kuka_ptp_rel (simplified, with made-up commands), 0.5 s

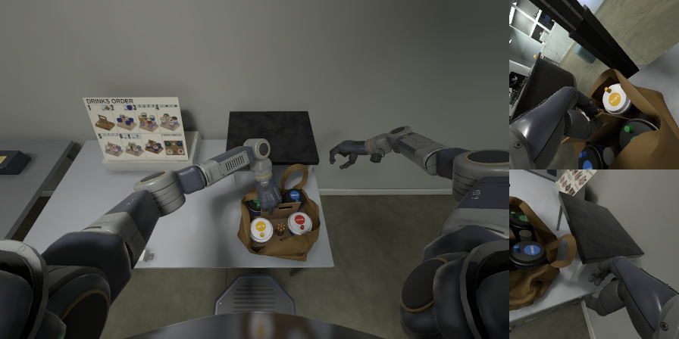R joints 43 74 -127 29 -16 57 93, 580 -349 218, -9 14 -99, 67 74 4, 25, tips 15 28 123, 23 68 125, 6 68 124, -10 40 65, -21 39 59. L joints -2 52 -73 47 87 -90 -133, 397 -53 198, 3 -21 -98, 99 15 0, 0, tips 16 -39 124, 26 -52 125, 7 -53 125, -10 -43 56, -22 -42 51. Torso joints 833. Base. Head 0 56. Camera 107 -2 882, 56 0 -83, 0 -100 0

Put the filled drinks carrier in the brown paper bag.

R: PTP_REL {A1 4.70, A2 -2.02, A3 0.56, A4 1.35, A5 2.89, A6 -0.88, A7 13.67}
R: GRIP(32.3)
R: SET_thumb({thumb_x -0.9, thumb_y -13.6, thumb_z 3.3})
R: SET_index({index_x 0.6, index_y 6.6, index_z 1.4})
R: SET_middle({middle_x 0.0, middle_y 6.8, middle_z 1.9})
R: SET_ring({ring_x -0.2, ring_y 0.0, ring_z 2.5})
R: SET_little({little_x -0.2, little_y 0.0, little_z 1.9})
L: PTP_REL {A1 0.02, A2 0.03, A3 0.00, A4 0.06, A5 0.02, A6 -0.04, A7 0.05}
